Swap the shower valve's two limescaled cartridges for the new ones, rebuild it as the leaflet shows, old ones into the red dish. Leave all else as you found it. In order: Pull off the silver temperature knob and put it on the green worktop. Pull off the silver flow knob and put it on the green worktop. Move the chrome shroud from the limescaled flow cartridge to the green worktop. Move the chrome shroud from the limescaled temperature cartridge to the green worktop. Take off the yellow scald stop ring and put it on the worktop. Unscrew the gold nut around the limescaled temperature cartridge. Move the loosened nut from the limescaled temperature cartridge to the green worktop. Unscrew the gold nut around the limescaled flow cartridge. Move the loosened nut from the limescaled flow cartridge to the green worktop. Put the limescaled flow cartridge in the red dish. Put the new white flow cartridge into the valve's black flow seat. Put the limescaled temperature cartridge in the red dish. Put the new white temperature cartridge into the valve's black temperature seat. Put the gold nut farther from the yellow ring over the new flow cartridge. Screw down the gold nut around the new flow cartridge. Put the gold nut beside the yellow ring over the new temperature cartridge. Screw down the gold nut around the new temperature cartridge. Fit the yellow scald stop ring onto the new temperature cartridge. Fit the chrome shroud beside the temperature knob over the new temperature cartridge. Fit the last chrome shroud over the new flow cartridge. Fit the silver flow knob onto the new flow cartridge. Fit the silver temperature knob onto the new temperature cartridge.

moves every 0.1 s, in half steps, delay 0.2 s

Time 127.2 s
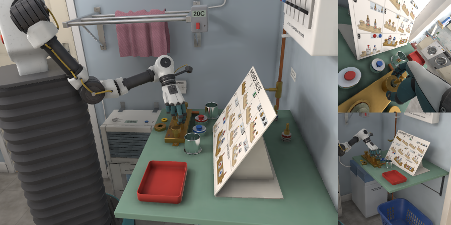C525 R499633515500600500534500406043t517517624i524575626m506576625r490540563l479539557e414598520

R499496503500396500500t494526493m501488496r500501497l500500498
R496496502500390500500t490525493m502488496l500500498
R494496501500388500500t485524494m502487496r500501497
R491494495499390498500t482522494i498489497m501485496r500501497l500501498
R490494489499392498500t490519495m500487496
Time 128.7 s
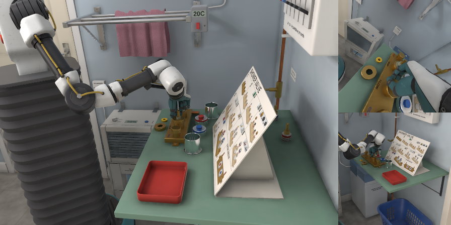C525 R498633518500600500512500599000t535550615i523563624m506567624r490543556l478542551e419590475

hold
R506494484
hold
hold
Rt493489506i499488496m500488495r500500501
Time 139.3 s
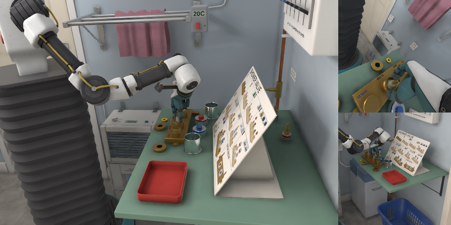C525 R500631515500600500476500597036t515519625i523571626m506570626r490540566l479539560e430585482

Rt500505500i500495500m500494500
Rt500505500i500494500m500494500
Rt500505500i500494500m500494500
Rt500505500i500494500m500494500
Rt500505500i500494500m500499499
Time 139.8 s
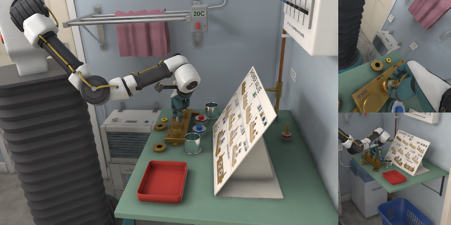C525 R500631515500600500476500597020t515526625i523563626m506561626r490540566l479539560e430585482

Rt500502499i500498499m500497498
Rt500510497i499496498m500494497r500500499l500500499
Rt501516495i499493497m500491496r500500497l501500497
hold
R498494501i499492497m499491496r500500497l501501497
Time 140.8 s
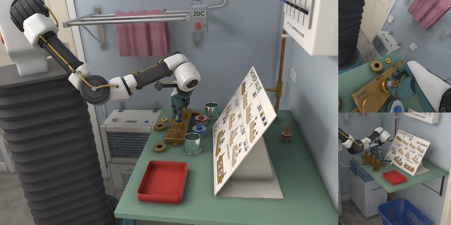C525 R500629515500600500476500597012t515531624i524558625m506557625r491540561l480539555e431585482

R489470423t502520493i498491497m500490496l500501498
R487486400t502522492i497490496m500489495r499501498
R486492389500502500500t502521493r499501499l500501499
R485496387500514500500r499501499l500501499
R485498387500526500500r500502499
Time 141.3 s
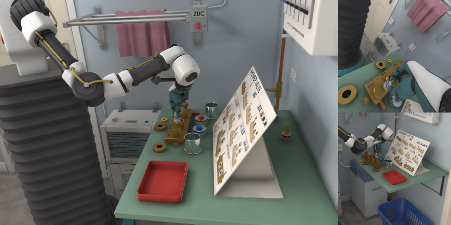C525 R498620501500600500476500597011t516531624i524558625m507557626r490541557l479540552e429578467

R483500388500534500500
R484502385500536500500
R485506387500524500500
R488508388
R487514391500502500500
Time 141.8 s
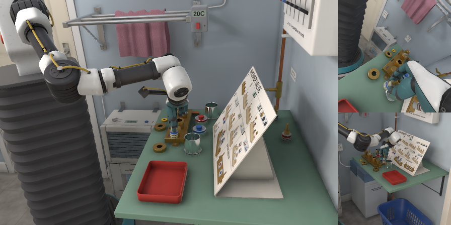C525 R495621472500600500497500600012t516531624i523558625m507557626r490543556l478541551e420561444

R487520395
R488524417
R491526444
R492518475
R495506494
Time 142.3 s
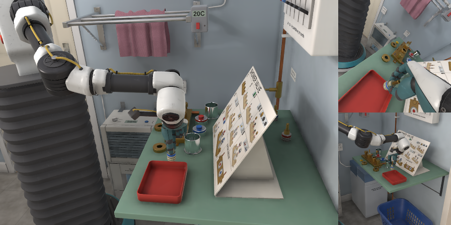C525 R492626445500600501502499600012t516531624i523558625m507557626r490543556l478541551e421556442

hold
R497496504497500499500
hold
hold
R496494502
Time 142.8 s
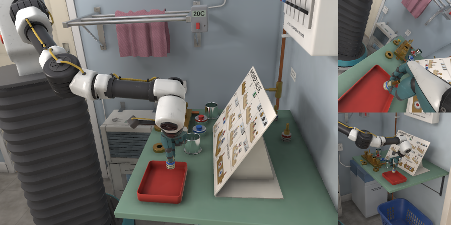C525 R491629441500600500502500600012t516531624i523558625m507557626r490543556l478541551e423558444

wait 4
R495494504
hold
hold
hold
R495510504
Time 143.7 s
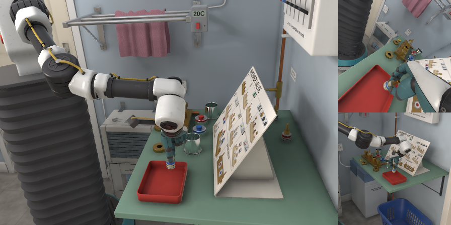C525 R491628441500600500502500600012t516531624i523558625m507557626r490543556l478541551e422558443

R497526504
R497536504
R497532504
R497524504
R497514504i499491497
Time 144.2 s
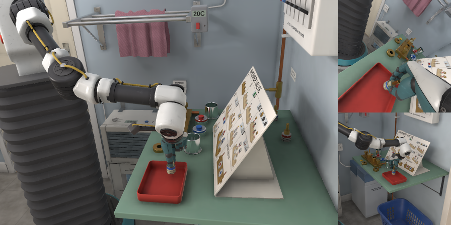C525 R491634441500600500502500600012t516531624i523558625m507557626r490543556l478541551e424561447

R495504504
hold
hold
hold
Rt501516495i498493498m499491496
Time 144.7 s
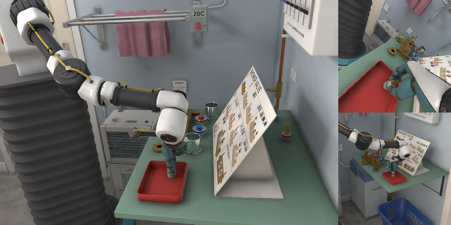C525 R491638442500600500502500600011t516531624i525558625m507557626r490543556l478541551e427564450

Rt500506499i499498499m499497499
Rt500499500i500501500m500501500
R496492502t500497500i500503500m500503500
R496476502t500495500i500505500m501505500
R497452504t500485500i500516500m500518499r500500503l500500503
R500428504498504501500t499489500i500515500r500499504l500499503
R503418510496512502500t499494500i499510500m499510500r500498507l501498506
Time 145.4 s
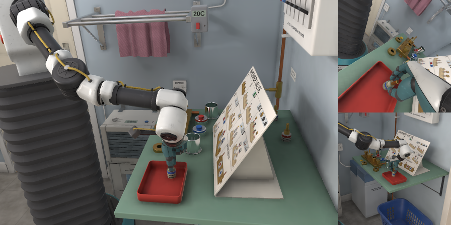C525 R491635441500600500502500600021t516526625i524563625m507562626r490543556l478541551e426563449

R514432520493528503500t499500500m499502500
R523456529491542504500r500501503l500500503
R529472533489548505500r500500502l500500502
R530478530489548505500r500500502
R530478530490548507500r500499502
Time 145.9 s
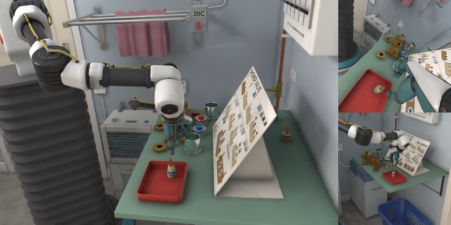C525 R495621445497600494523506597043t515518625i524575626m506575625r490542564l479540558e419551438

R528478526490546507500l500500501
R527476527489546505500
R527476527491546504500
R524476526492546506500
R522476527494548505500
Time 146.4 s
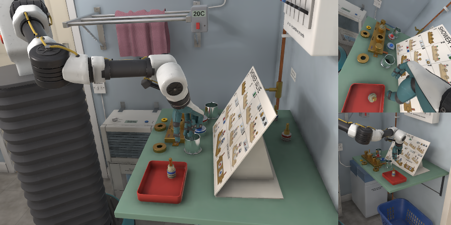C525 R503616451487598488559517579042t515518625i524575626m506575625r490541566l479539559e418548437

R520478528493550503500
R519476526493550503500
R516474528493552503500
R516470528493556503500
R514468529492560502500
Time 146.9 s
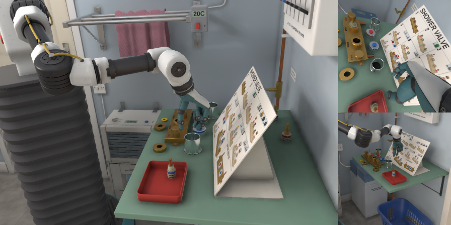C525 R508610457478597490585524546042t515518625i524575626m506575625r490541566l478540560e419554439

R513468531494564501500
R513466531495566503500
R513466531495566503500
R510472529496558502500
R506480522499544503500
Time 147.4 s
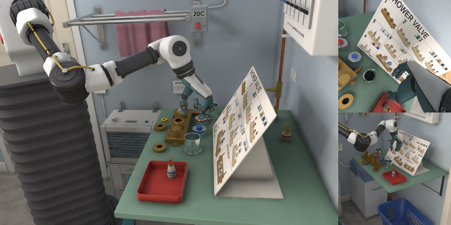C525 R512603465473596499596527493042t515518625i524575626m506575625r490541566l478540560e423565449

R501486511499524503500
R500492504
hold
hold
hold
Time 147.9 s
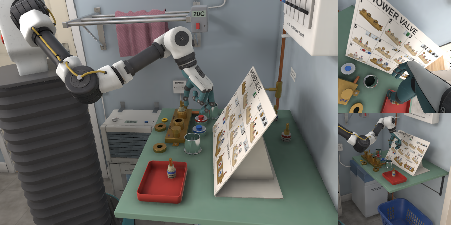C525 R514599469472596505590528468042t515518625i524575626m506575625r490541566l478540560e429572460

hold
hold
R498498501
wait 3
R498496501 B501500504
B505502517
B510504534
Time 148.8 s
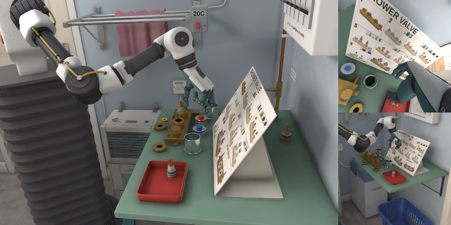C525 R514600468472596505591528468042t515518625i524575626m506575625r490541566l478540560e429572460

B514506550
R506500508 B517508560
B519508563
B518508560
B515507553
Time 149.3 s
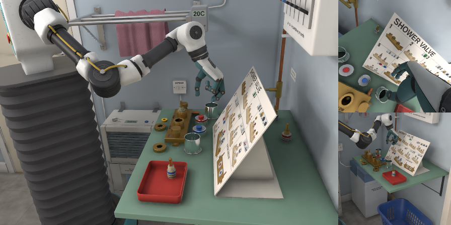C525 R527600496471596501594528482042t515518625i524575626m506575625r490541566l478540560e445572476

B511505540
B506502522
B504497509
B510488510
B520476518
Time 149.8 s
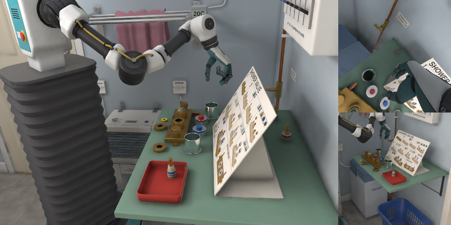C525 R539600532471596496596529498042t515518625i524575626m506575625r490541566l479540560e461572497

B528466526
B533462529
B531464528
B524472523
B514483514
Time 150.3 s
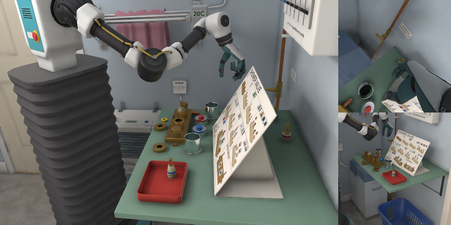C525 R558600542472596494596528505042t515518625i524575626m506575625r490541566l479540560e483572504

hold
hold
R489492496
hold
hold
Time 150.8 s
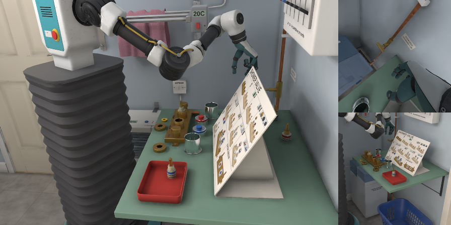C525 R568599549473596493595528510042t515518625i524575626m506575625r490541566l479540560e496572505

hold
hold
hold
hold
hold
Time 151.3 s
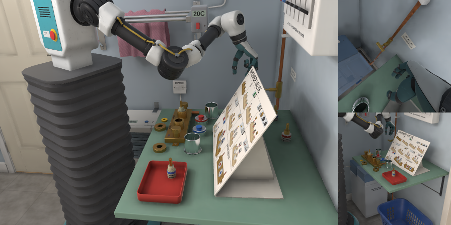C525 R570600549472596493595529509042t515518625i524575626m506575625r490541566l479540560e496572506

hold
R517512489500508496500
R537526475501516493500
R555544462501526488500
R567552454500532482500
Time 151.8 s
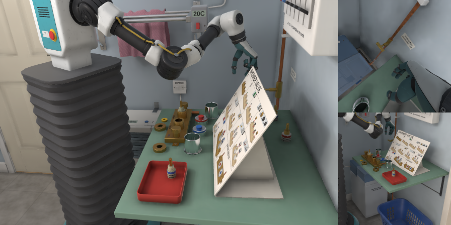C525 R570600548473596493596527508042t515518625i524575626m506575625r490541566l479540560e496572506

R571560450501534479500
R573560449500536478500
R572560447499536476500
R569556451497534475500
R554544460497526479500
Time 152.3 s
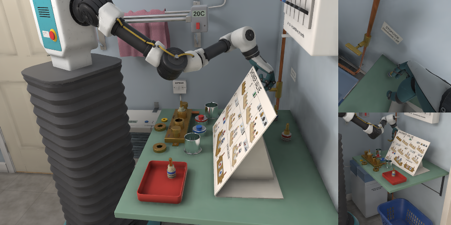C525 R588615537485599500597515482042t515518625i524575626m506575625r490541566l479540560e496574511

R536530474497520484500
R515512486
R503502496
hold
R497496499
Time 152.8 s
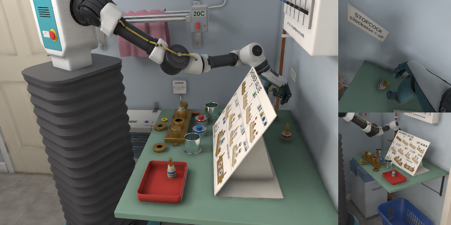C525 R601626528499600500592501462042t515518625i524575626m506575625r490541566l479540560e498573522

hold
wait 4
R495494498
hold
hold
R496494500
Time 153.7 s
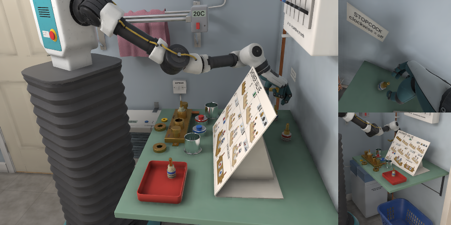C525 R601626528500600500592500462042t515518625i524575626m506575625r490541566l479540560e498573522

hold
hold
R498512501t500506500i500495500m500495500
R499530503502500499500
R501546506t500506500i500494500m500495500
R501550506t500505500i500494500m500495500
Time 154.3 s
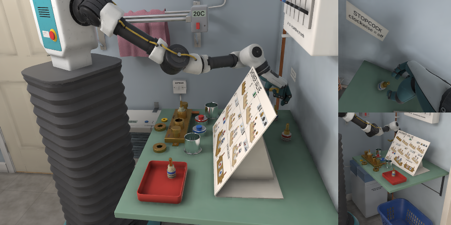C525 R601627528500600500592500462037t515521625i524573626m506573625r490541566l479540560e498573522

R501542506t500505500i500494500m500495500
R497528504t500505500i500494500m500495500
R496510502t500505500i500494500m500495500
Rt500505500i500494500m500495500
Rt500505500i500494500m500495500
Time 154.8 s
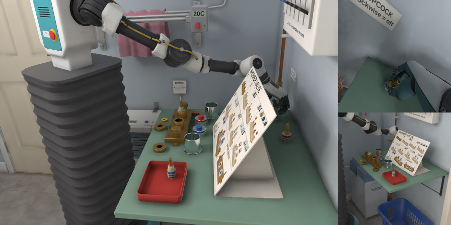C525 R602638529500600500592500462021t515529625i524564626m506565625r490541566l479540560e500570532

Rt500501500i500494500m500495500
Rt500505498i500497499m500498499
R493496499t501514495i499494497m500496497r500500498l500500498
Rt502523492i498492496m500493496r500500497
R493494499t503523492i498490496m500491496l501500497
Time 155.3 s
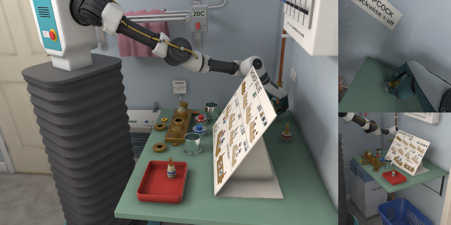C525 R602638529500600500592500462014t515530625i524558626m506560626r490541566l479540560e501569533

R493492499t503521493m499490496r500500497
R493490499r500500497l501501498
R496486500l500500498
R494484501r500500497l500500498
R492478502
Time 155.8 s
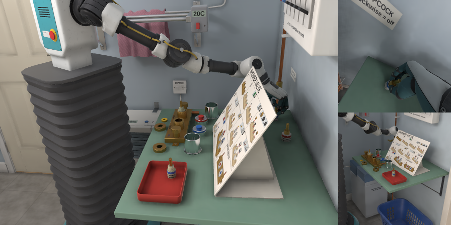C525 R602638529500600500592500462011t515534624i524558625m506561625r490541561l479540556e500570532

R485476505499498498500r500501497l500501498
R473474513498498496500
R459476522499496494500
R448476530499496494500r499501498l500501498
R438476537499496494500
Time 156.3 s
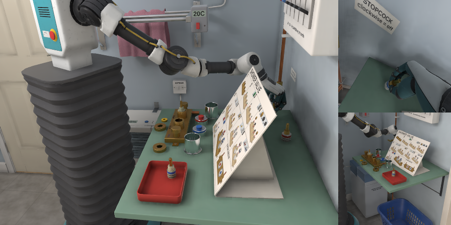C525 R599634531502600499593498463011t515534624i524558625m505561625r490541558l479541553e497575526

R426474545498496492500
R418472551499494489500
R411470554498494487500
R407468556498492487500
R407468556501492488500
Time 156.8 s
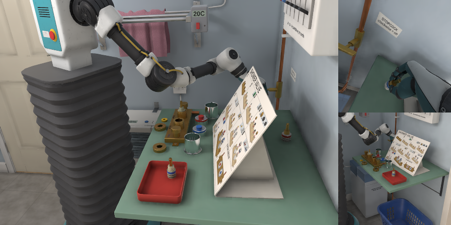C525 R582628542510599498594490467010t515534624i524558625m505561625r490542556l478542551e484586512

R407466556501492488500
R408468553503492488500
R410468553503492488500
R423472544502494490500
R442478532501494493500i497489496m500489495r500501500
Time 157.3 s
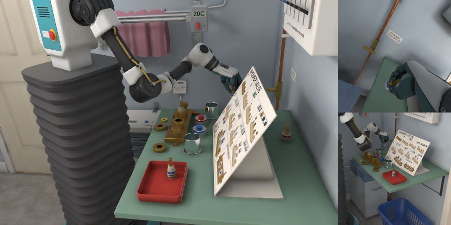C525 R560621556522598500594479473010t515534624i524558625m505561625r490542556l478542551e469595509

R469488519
R488496508
R499496503
hold
hold
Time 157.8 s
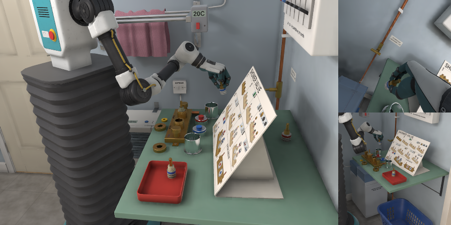C525 R550617561526597501594475476011t515534624i524558625m506561625r490543556l478542551e459600512

hold
hold
R500498504
R500500504
hold
hold
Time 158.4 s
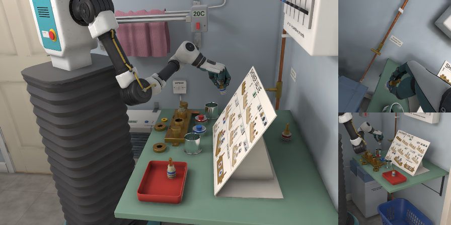C525 R550617561526597501594475476011t515534624i524558625m506561625r490543556l478542551e460600512

hold
B498501496
B491504485
B482510469
B473515454
B466519443
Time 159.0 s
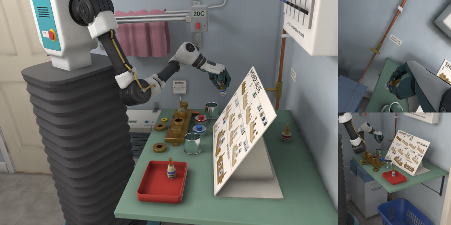C525 R550618558525597501593476474011t515534624i524558625m506561625r490543556l478542551e457601511

B461521435
R499496503 B459523431
B460522432
B464520438
B470517447
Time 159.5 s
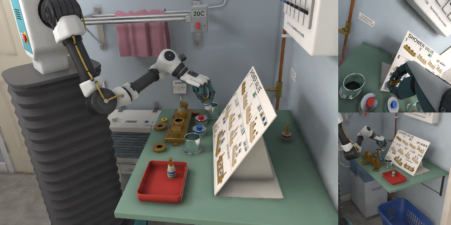C525 R525617518525597495585475454011t515534624i524558625m506561625r490543556l478542551e425601493

B477513460
B485508475
hold
hold
hold
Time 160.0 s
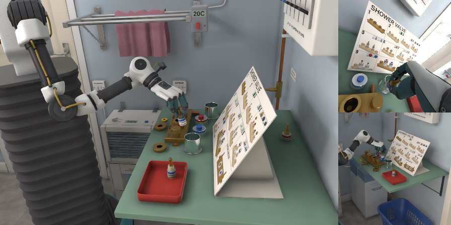C525 R500617491525597491576475440011t515534624i524558625m506561625r490543556l478542551e398601483

hold
hold
hold
hold
hold
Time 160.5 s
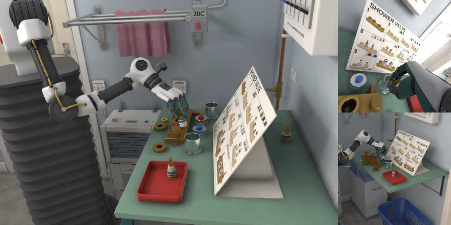C525 R501618491524597491576475440011t515534624i524558625m506561625r490543556l478542551e398601483

hold
R499498521503500505500
R499498543503502512500
R497498566507502519500
R497498581509504522500
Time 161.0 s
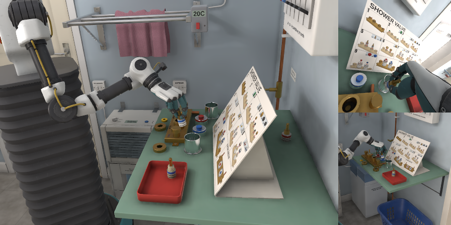C525 R501618492523597492576477440011t515534624i524558625m506561625r490543556l478542551e398601484

R497500590510504526500
R497504586508504525500
R498514559506502517500
R497524530
R497518508502500504500
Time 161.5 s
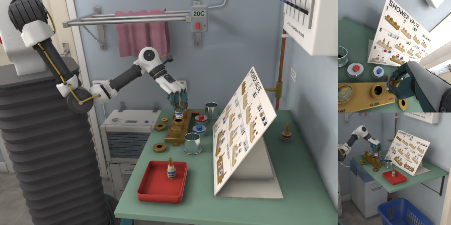C525 R500619511504600498577496436011t515534624i524558625m506561625r490543556l478542551e407602508

R496506500
hold
hold
R499496503
hold
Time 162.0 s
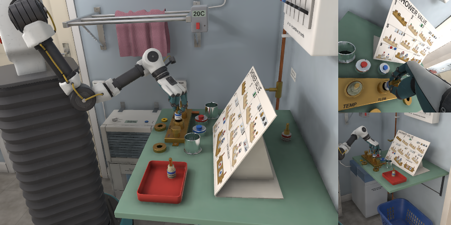C525 R499623515500600500577500436011t515534624i524558625m506561625r490543556l478542551e407601511

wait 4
R497496499
R495496498
hold
hold
hold
